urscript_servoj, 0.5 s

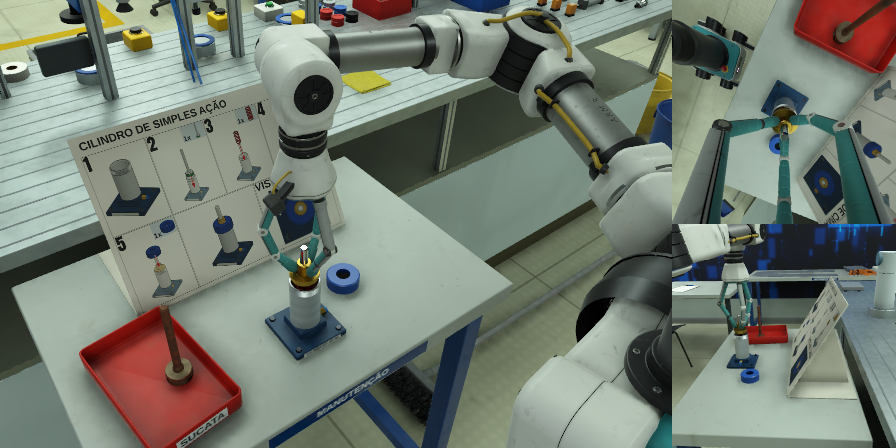R joints 111 27 -91 99 -76 94 -103, 478 -7 142, 0 0 -100, 99 -10 0, 16, tips 0 -14 199, 13 8 199, -11 7 199. Torso joints 273. Camera -2 392 742, 55 -53 -64, -68 -74 2
servoj([1.9385, 0.4784, -1.5876, 1.7215, -1.3283, 1.6432, -1.7909])
rq_move(232)
set_thumb([0.000, -0.014, 0.199])
set_index([0.013, 0.008, 0.199])
set_middle([-0.011, 0.007, 0.199])
set_torso([0.273])

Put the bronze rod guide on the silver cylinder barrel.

servoj([1.9180, 0.4831, -1.5968, 1.7342, -1.3493, 1.6241, -1.7866])
rq_move(254)
set_thumb([0.000, -0.012, 0.198])
set_index([0.009, 0.005, 0.197])
set_middle([-0.007, 0.005, 0.198])
